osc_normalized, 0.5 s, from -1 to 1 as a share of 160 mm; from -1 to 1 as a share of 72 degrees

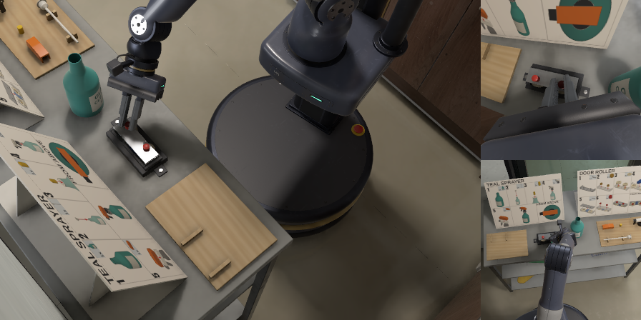R 540 -193 845, 61 17 -78, 27 -96 0, 14. Camera 985 328 1917, -43 -22 -88, -59 81 8

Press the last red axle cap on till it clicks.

[-0.004, 0.004, -0.065, 0.000, 0.000, 0.000, 0.89]
